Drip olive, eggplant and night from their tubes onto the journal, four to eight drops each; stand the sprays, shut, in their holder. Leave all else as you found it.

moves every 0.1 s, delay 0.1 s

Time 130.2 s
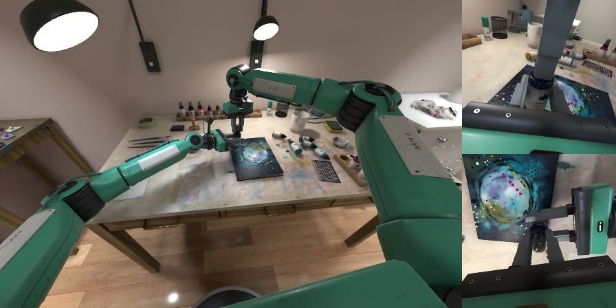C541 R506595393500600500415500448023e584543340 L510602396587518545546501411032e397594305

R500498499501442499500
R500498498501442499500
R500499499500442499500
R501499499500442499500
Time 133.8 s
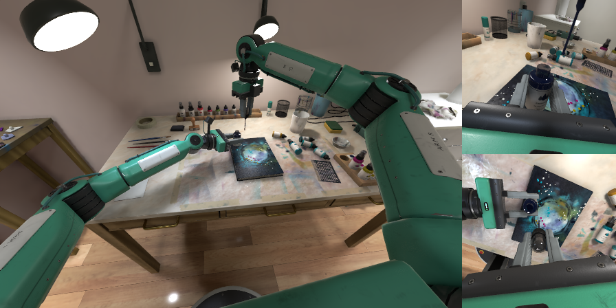C541 R515575390500600500576500565023e590539338 L510602396587518545546501411032e397594305

R514535494
R513538494
R510534495
R506521496
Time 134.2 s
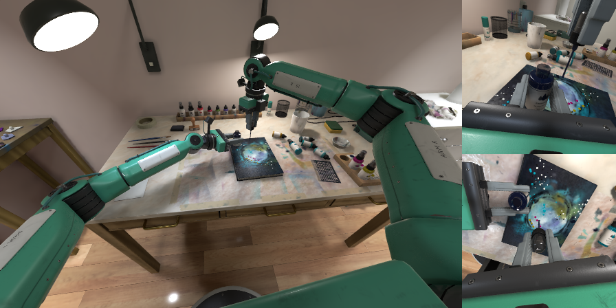C541 R521589388500600500576500565023e598547336 L510602396587518545546501411032e397594305

R503507497
R501499498
R501498498
R501499498
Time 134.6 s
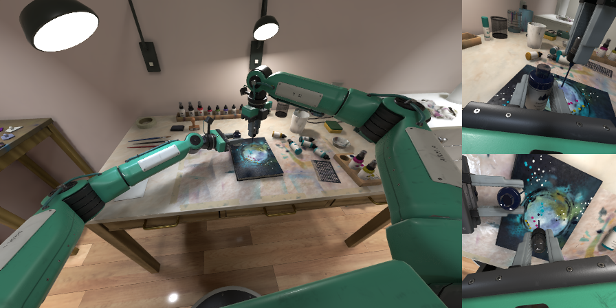C541 R523595387500600500576500565023e601549336 L510602396587518545546501411032e397594305

R501499498
R501499497
R501498497
R501498498
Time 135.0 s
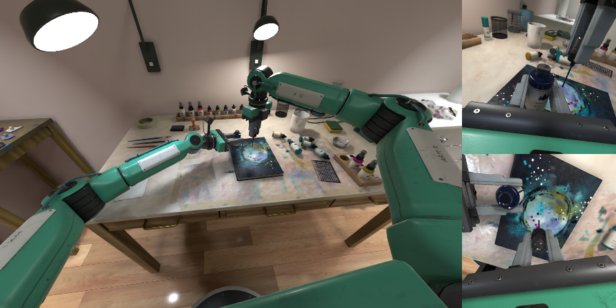C541 R523595387500600500576500565023e601550335 L510602396587518545546501411032e397594305

R502498498
R502499498
R501499498
R501499498
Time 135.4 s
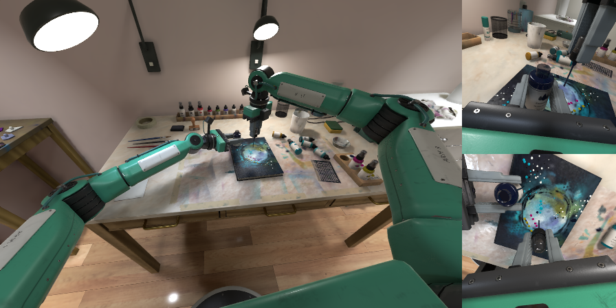C541 R524595386500600500576500565023e602550335 L510602396587518545546501411032e397594305

R501499497
R501499497
R501499498
R501499498
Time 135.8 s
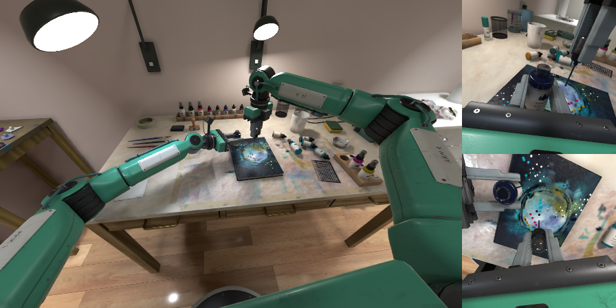C541 R525595386500600500576500565023e603550335 L510602396587518545546501411032e397594305

R501499498
R501499498
R501498498
R501498497
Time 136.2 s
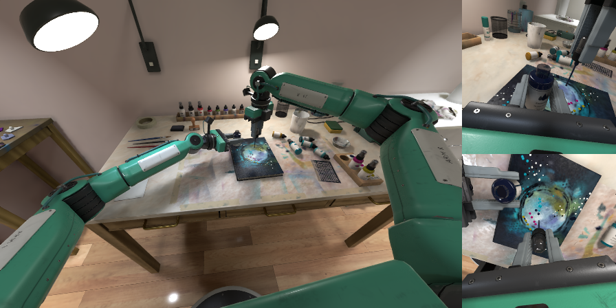C541 R526595385500600500576500565023e604550334 L510602396587518545546501411032e397594305

R501499497
R502499498
R502499498
hold
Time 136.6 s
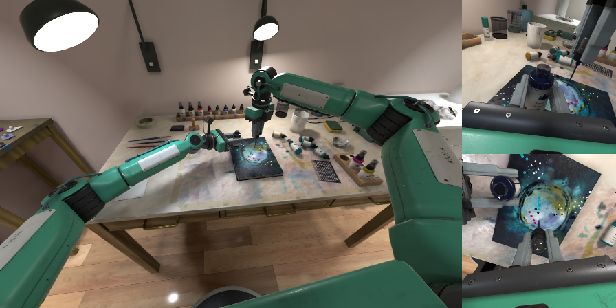C541 R526595385500600500576500565023e605550334 L510602396587518545546501411032e397594305

R501499497
hold
R502499498
hold
